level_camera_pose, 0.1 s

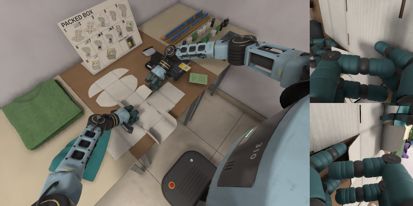R -51 615 453, -59 56 -59, -39 -83 -40, 0, tips 20 -28 130, 19 -21 85, -19 -21 85, -19 -25 132. L -106 622 311, 56 62 55, -43 79 -45, 0, tips 18 26 129, 19 21 84, -19 21 84, -19 23 131. Base. Camera 654, -2 86 51, 100 2 0
R487654363441556441461417460000t500500500i500500500m500500500r500500500 L473656328556562555457579455000t500500500i500500500m500500500r500500500 B500500500

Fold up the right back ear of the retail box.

R485650361441555441461416461001 L473658328556561556457579456011t501523501
